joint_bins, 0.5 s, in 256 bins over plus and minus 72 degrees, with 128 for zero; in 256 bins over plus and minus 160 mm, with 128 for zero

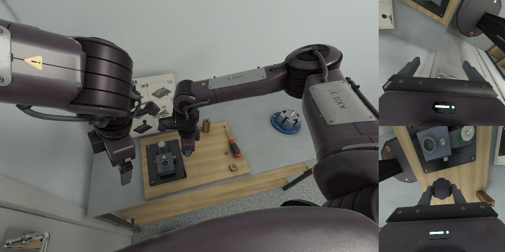R joints 91 29 -111 99 -69 -3 -99, 453 -112 157, 0 0 -100, 98 -21 0, 48. L joints 148 10 -125 123 -60 42 117, 353 100 373, -2 28 -96, -95 -30 -7, 110. Torso joints 847. Base. Head -17 52. Camera 126 -24 750, 58 -17 -79, -29 -96 0

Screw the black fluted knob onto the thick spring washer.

132 90 119 80 133 151 59 88 128 128 129 128 128 128 129 255 128 128 128 128 128 128
